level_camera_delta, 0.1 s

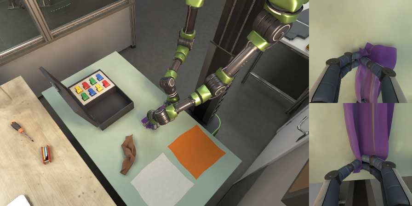R 153 1218 767, -3 100 2, -70 -4 71, 1, tips 0 -9 144, 12 10 145, -12 9 145. L 21 1218 630, -3 100 3, -65 -4 76, 0, tips 0 8 143, 12 -8 145, -12 -9 145. Base. Camera 2084, 2 83 55, 100 -3 0

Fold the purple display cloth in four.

R501499500500500500499t500502500i500498500m500498500 L500498500t500498499i500501500m500502499 B500500500
